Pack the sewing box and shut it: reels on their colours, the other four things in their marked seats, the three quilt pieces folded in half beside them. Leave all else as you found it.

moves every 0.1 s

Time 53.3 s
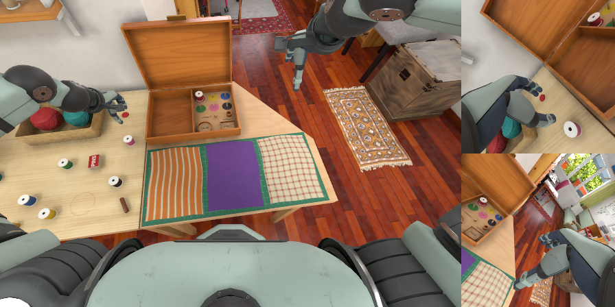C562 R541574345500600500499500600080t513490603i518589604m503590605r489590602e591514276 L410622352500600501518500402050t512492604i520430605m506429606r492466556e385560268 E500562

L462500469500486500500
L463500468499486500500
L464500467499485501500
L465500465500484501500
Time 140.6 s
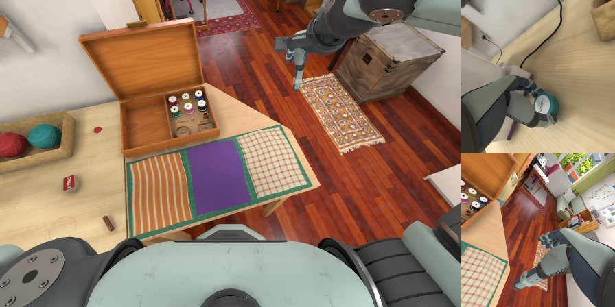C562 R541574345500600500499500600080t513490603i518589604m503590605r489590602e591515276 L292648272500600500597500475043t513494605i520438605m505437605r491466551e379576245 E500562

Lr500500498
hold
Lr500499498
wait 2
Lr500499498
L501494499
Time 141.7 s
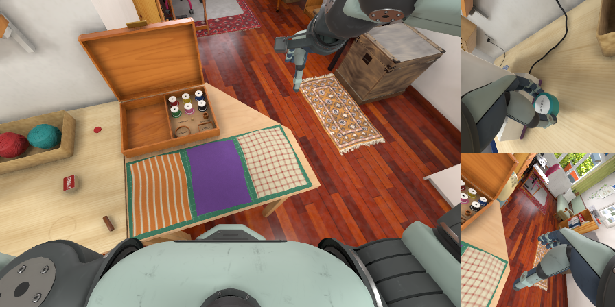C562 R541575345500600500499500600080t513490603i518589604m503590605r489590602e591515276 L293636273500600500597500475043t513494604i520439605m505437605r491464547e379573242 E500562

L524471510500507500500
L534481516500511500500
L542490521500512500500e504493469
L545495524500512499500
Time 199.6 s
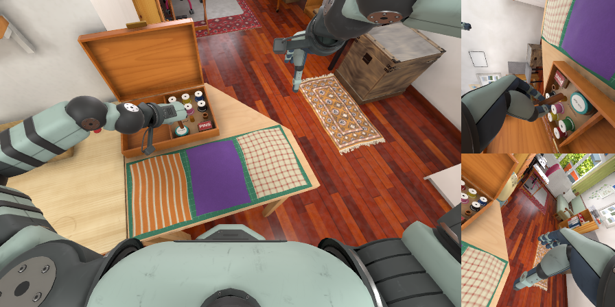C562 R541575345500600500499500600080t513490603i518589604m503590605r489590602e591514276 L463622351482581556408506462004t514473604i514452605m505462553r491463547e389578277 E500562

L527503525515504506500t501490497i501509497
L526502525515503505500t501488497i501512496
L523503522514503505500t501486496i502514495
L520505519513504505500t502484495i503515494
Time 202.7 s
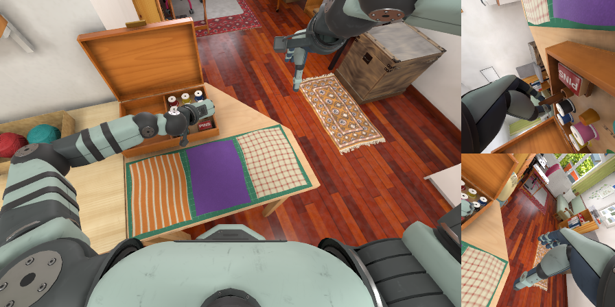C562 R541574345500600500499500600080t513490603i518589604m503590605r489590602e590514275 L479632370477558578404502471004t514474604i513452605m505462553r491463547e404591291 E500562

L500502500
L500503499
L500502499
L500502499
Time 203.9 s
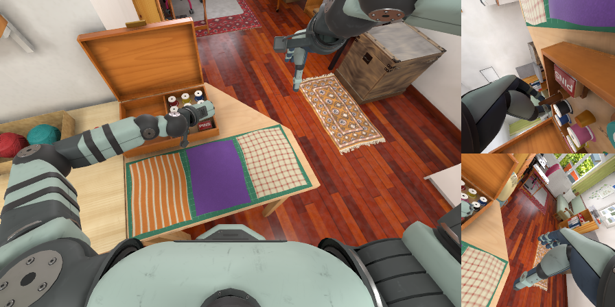C562 R541574345500600500499500600080t513490603i518589604m503590605r489590602e590514275 L479634370477558578404502470004t514474604i513452605m505462553r491463547e404592291 E500562

L501503499
L500503499
L500503499
L500503499
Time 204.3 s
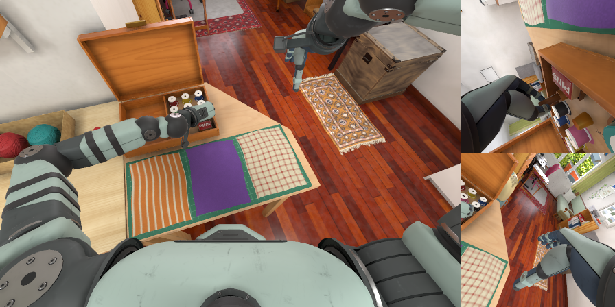C562 R541574345500600500499500600080t513490603i518589604m503590605r489590602e590514275 L479636370477558578404502470004t514474604i513452605m505462553r491463547e405593291 E500562

hold
L501501499
L500501499t499492497
L500501498e501496502
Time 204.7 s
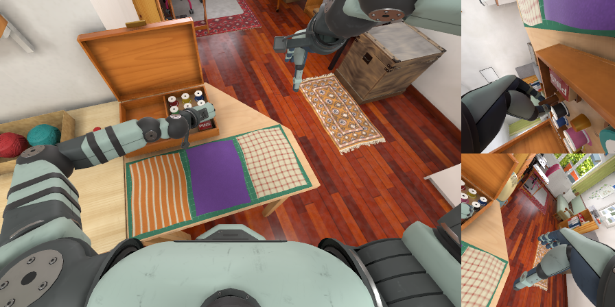C562 R541574345500600500499500600080t513490603i518589604m503590605r489590602e590514275 L479637370477558578404502471004t514474604i513452605m505462553r491463547e405593291 E500562

Le501494503
hold
hold
hold
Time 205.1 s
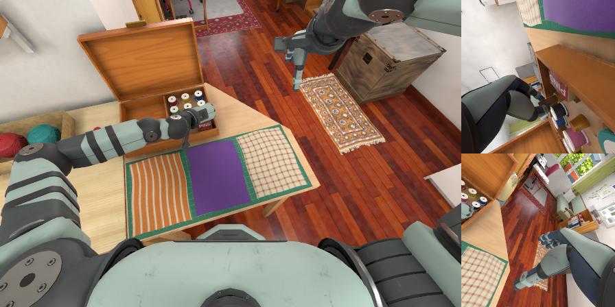C562 R541574345500600500499500600080t513490603i518589604m503590605r489590602e590514275 L479637370477558578404502470004t513473604i513452605m505462553r491463547e405592292 E500562

Lt500496499i501504499
Lt501500500i500501500
Lt500501500i500499500
hold
Lt500501500i500499500
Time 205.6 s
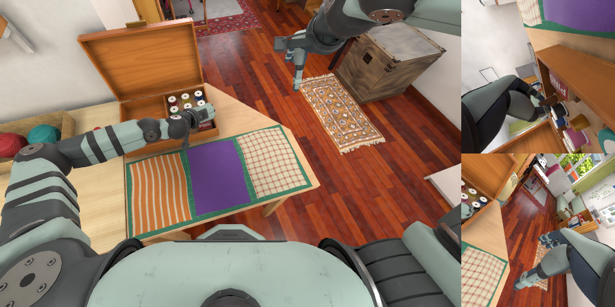C562 R541574345500600500499500600080t513490603i518589604m503590605r489590602e590514275 L479637370477558578404502470006t513475604i513450606m505462553r491463547e405592292 E500562

Lt500501500i500499500
Lt499505500i499494500
Lt499507500i499491500m500500502r500501504
Lm500501506
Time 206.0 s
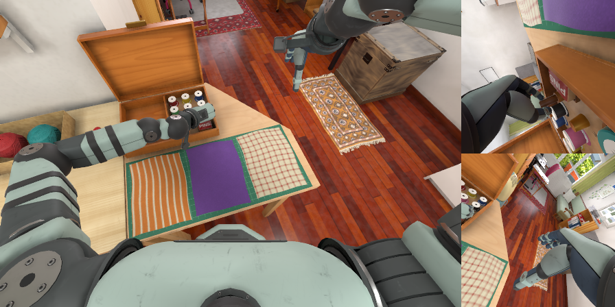C562 R541574345500600500499500600080t513490603i518589604m503590605r489590602e590514275 L479637370477558578404502470013t513479604i513445606m505462553r492464548e405592292 E500562

Lt500502500m500501504r500501504
Lm500501506r500501504
Lr500501504
Lm500500504r500501503
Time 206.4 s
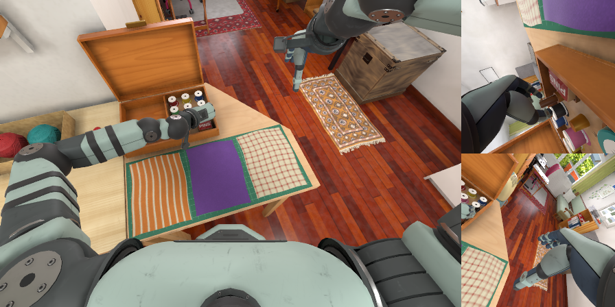C562 R541574345500600500499500600080t513490603i518589604m503590605r489590602e590514276 L479637370477558578404502470016t513481604i512440606m506464560r492465554e405592292 E500562

hold
hold
L500495499
L500489499
L499483499
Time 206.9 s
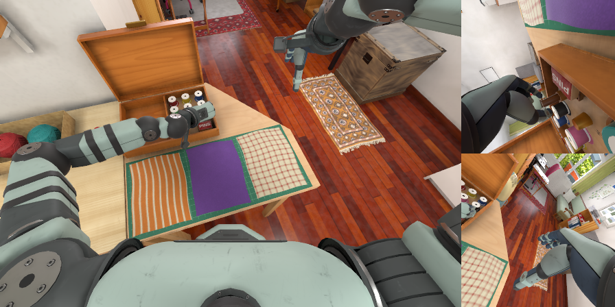C562 R541574345500600500499500600080t513490603i518589604m503590605r489590602e590514275 L479636370477558578404502471016t513481604i512440606m506464562r492466555e404591292 E500562

L499479497499499500500
L499477493494497498500
L498478490490496497500e501485505
L497480489489496497500e503486505
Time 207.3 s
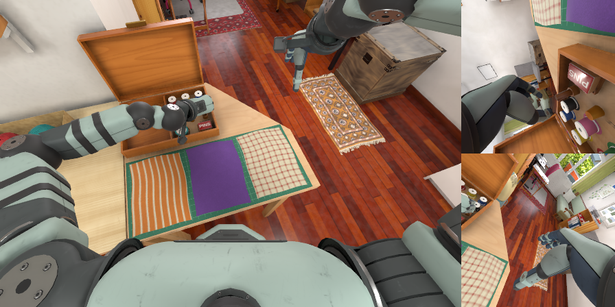C562 R541574345500600500499500600080t513490603i518589604m503590605r489590602e590514275 L478626368476565572406502467016t513481604i512440606m506464562r492466555e404585293 E500562

L497484489489496498500
L498488491492496498500
L499491493494497499500
L500495496
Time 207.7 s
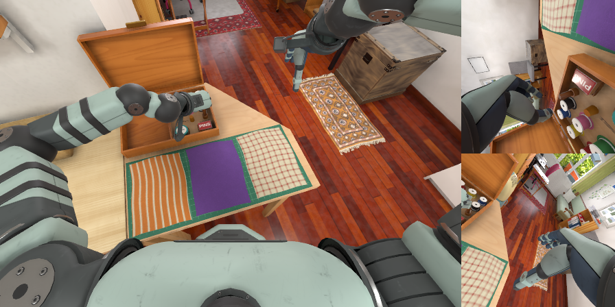C562 R541574345500600500499500600080t513490603i518589604m503590605r489590602e590514276 L477621364475574563408500462016t513481604i512440606m506464562r492466555e404580295 E500562

hold
hold
hold
B497503503
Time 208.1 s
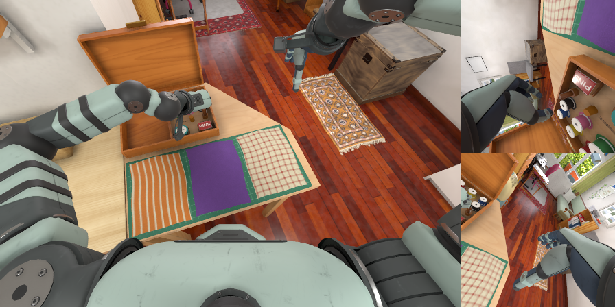C562 R541574345500600500499500600080t513490603i518589604m503590605r489590602e590514275 L477621363474574562408500462016t513481604i512440606m506464562r492466555e405579295 E500562

B490510513
L499498498 B480521527
B469530540
B462537549
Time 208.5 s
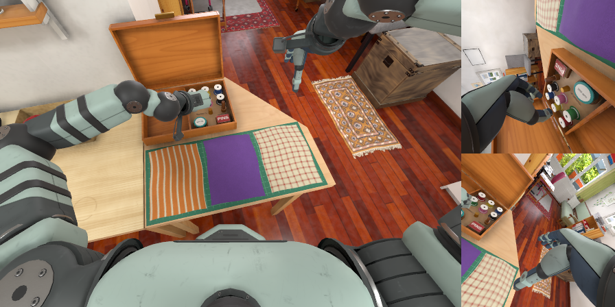C562 R540575344500600500499500600080t513490603i518589604m503590605r489590602e592514274 L476621362474574562408500462016t513481604i512440606m506464562r492466555e407579297 E500562

B458540554
B459540553
B462536549
B469530540
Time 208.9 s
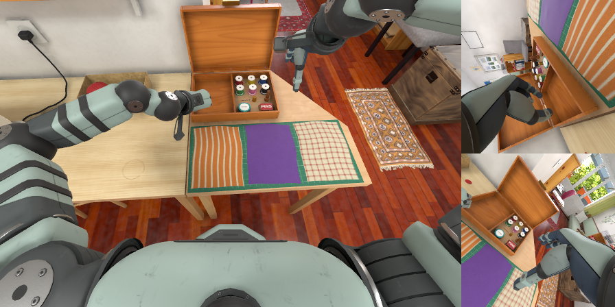C562 R541574345500600500499500600080t513490603i518589604m503590605r489590602e594514276 L478621364475574562408500462016t513481604i512440606m506464562r492466555e409579299 E500562

B478521529
B489510515
hold
hold
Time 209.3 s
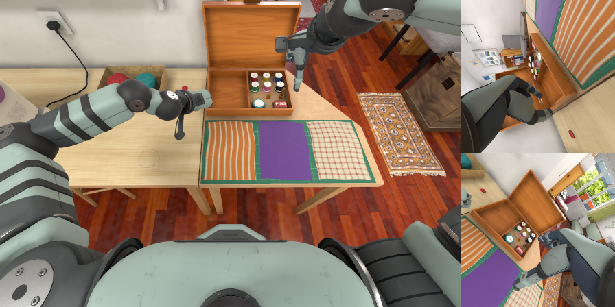C562 R542575345500600500499500600080t513490603i518589604m503590605r489590602e591514276 L478621364474574562408500462016t513481604i512440606m506464562r492466555e406579296 E500562

hold
hold
hold
hold
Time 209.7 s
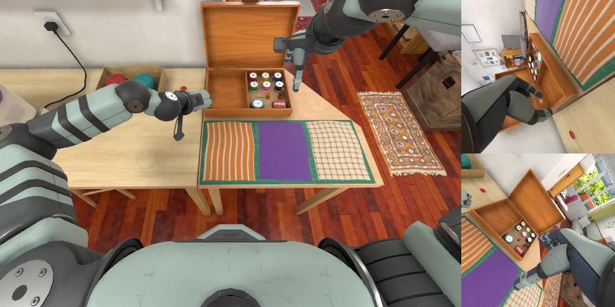C562 R541574345500600500499500600080t513490603i518589604m503590605r489590602e591514276 L477621363474574562408500462016t513481604i512440606m506464562r492466555e405579295 E500562

hold
hold
hold
hold
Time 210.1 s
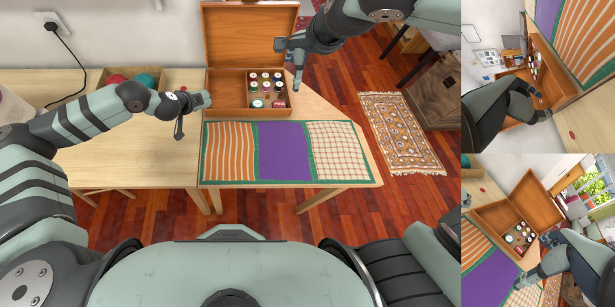C562 R541574345500600500499500600080t513490603i518589604m503590605r489590602e590514275 L477621363474574562408500462016t513481604i512440606m506464562r492466555e405579295 E500562

Rm500498500
Ri498500500m500483498r500489501
Ri496500500m500460486r500467495
Ri496500500m501453466r501449473
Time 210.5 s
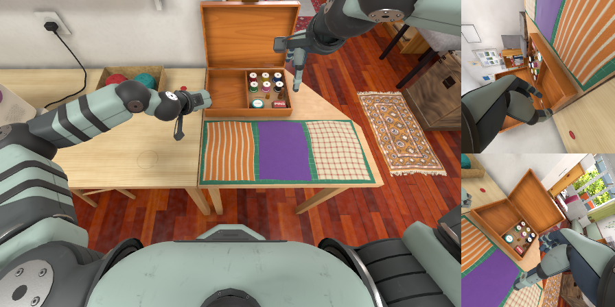C562 R541574345500600500499500600072t513490603i515589604m503559598r489566601e590514275 L477621363474574562408500462016t513481604i512440606m506464562r492466555e405579295 E500562

Ri497500500m502467462r502457459
Rm502487472r502479460
Rm501497488
Rm500499496r500500492
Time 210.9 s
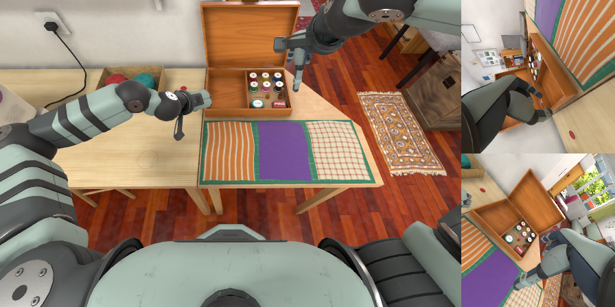C562 R541574345500600500499500600061t513489603i513589604m505537563r492534557e590514276 L477621363474574562408500462016t513481604i512440606m506464562r492466555e405579295 E500562

Rt500501500r500500498
R499503498t500504501i500497501 L500499498499498499500t500504501i500496500
R498507497500500501500t500507501i500493501 L501500496498496497500t500505501i500495500
R497513497t500509501i500490501 L502501494496494494500t500504500
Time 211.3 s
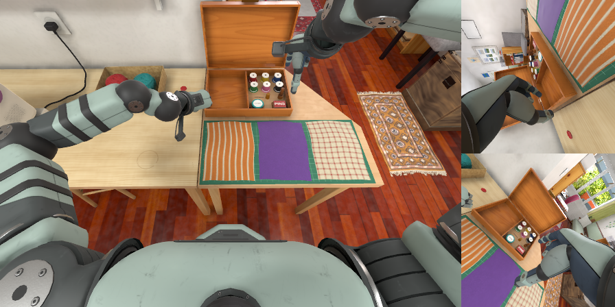C562 R540577344499600500499500600052t513495604i513583605m505536563r492534556e591514276 L477621362474577559409502458022t513485605i512437606m506464562r492466555e405579295 E500562

R496517497500500502500t500510500i500490500 L501502491495491492500m500500501
R494521496500500502500t500511500i500490500 L501502490494489490500
R494522495500500502500t500511500i500490500 L502502490493489490500
R493523495500500502500t500507500i500494500 L501502490493489490500
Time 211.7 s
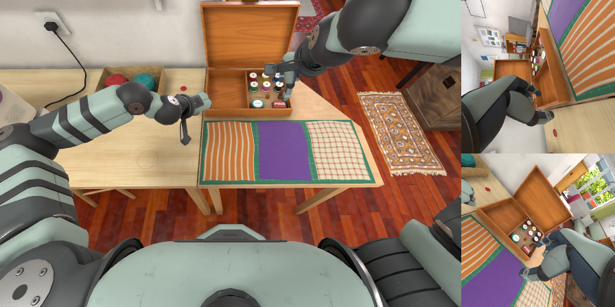C562 R538586343496600499499500600033t513508604i513570605m505536563r492534556e591517279 L478623358478585548418510444023t512486604i512435606m506464563r492466555e405579295 E500562

R494523495500500502500t500505500i500495500 L502502489493488490500
R494523495501500502500t500503500i500495500 L501502489493488490500
R494523495501500503500t500503500 L502502490493489490500
R494523495t500499500i500499500 L501502490493489489500e500506499
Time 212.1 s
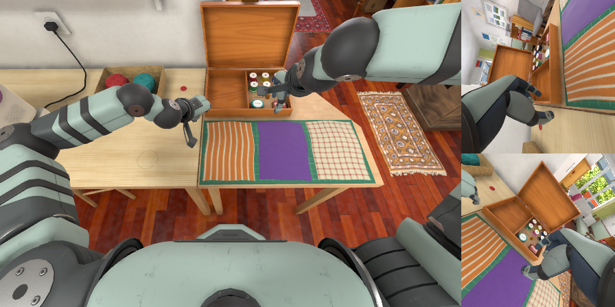C562 R535596341493600500499500600026t513512604i513565605m505536563r492534556e591520283 L479624354485592535431516429024t512486604i512435606m506464563r492466555e406580296 E500562

R494523496500500502500t501512498i501488498m500500498r500500498 L501503489493488489500
R493523496500500502500t500501500i500499500m500501500r500500499 L501503489493488490500
R494522495500499502500t499501500i499502500 L502502489493489490500
R494522495500500503500t499497501m500500501r500500501e499513514 L501502489493489490500
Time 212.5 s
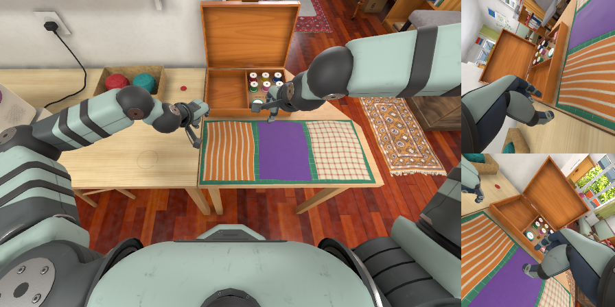C562 R532606340490600500499500600023t513515604i513564605m505537562r492534555e589523288 L480626349495597524447518417024t512486604i512435606m506464563r492466555e406581295 E500562

R494523495500500503500e498514515 L501503489492488490500
R494523496e496514514 L501503490492488490500
R494523496500500502500e495513513 L501503490493489490500
R493523495500500502500e495513513 L501503489493489490500
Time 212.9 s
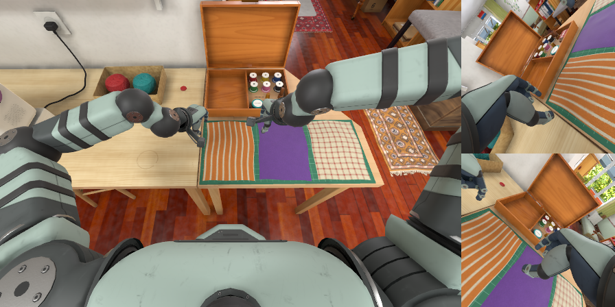C562 R529615338487599500499500600024t512514605i512565605m505537563r492534555e587529294 L480627345505599514463515408024t512486604i512435606m506464563r492466555e405582295 E500562

R493522495500500502500 L501502489493488490500
R494523495500500503500 L501503490493488490500
R494523496501500503500 L500503490493489489500
R494523496 L500503491493489489500
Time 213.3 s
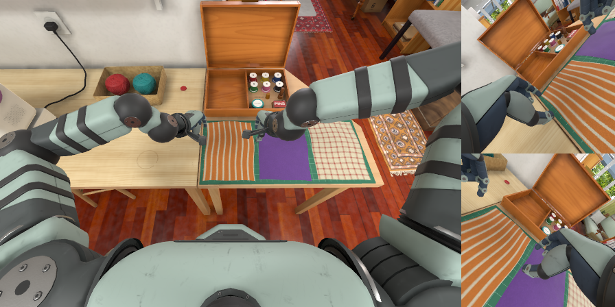C562 R526627337484599500499500600024t512514605i512565605m505537563r492534556e585535299 L481629340522598505484509402024t512486604i512435606m506464563r492466555e404583294 E500562

R494522496500500501500 L501503492493488490500e499507498
R494523497 L501505492493489491500
R495523498 L502508492494490491500
R495521499 L504516492496493493500
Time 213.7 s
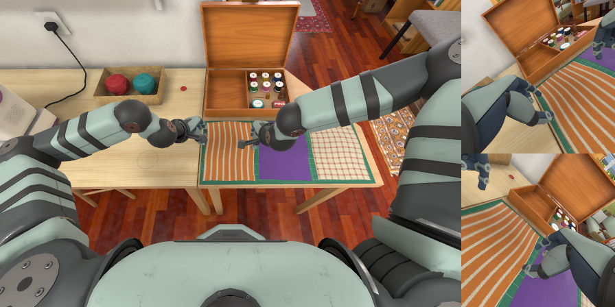C562 R524637336483599500499500600024t512514605i512565605m505537563r492534556e581542304 L482632337535594501500501400024t512486604i512435606m506464563r492466555e403586292 E500562

R495518499 L507525491
R496514499 L507526494
R498510499 L506522497
R499506499 L504512499
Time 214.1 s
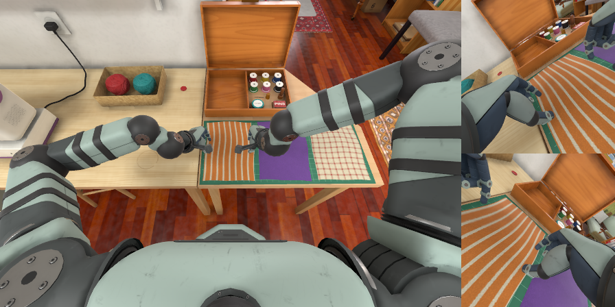C562 R522643336483599500499500600024t512514605i512565605m505537563r492534556e578546307 L485643335536593500501500400024t512486604i512435606m506464563r492466555e404592291 E500562

R500502499 L502504499
hold
L500499499500499500500
hold
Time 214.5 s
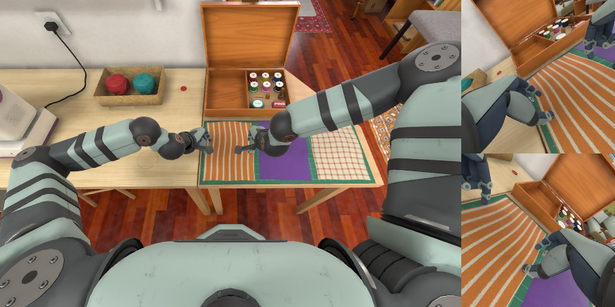C562 R522643336483599500499500600024t512514605i512565605m505537563r492534556e578547307 L485643336536593501502500400024t512486604i512435606m506464563r492466555e404593291 E500562

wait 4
R501499498
hold
hold
R500501499 L501501499
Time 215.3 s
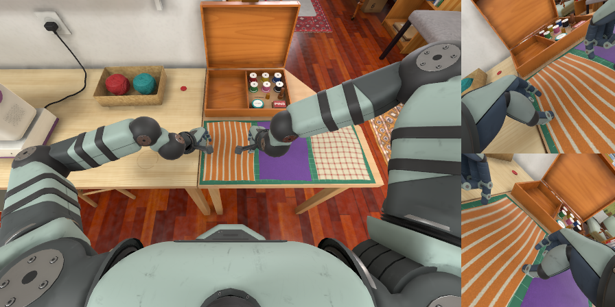C562 R522643336483599500499500600024t512514605i512565605m505537563r492534556e578547307 L485643336536593501502500400024t512486604i512435606m506464563r492466555e404593291 E500562

R501503500 L501503500
R501505501 L500506501
R502507501500500501500e506510501 L500508501e499508496
R502508501e507511501 L500508501500501500500e499509495
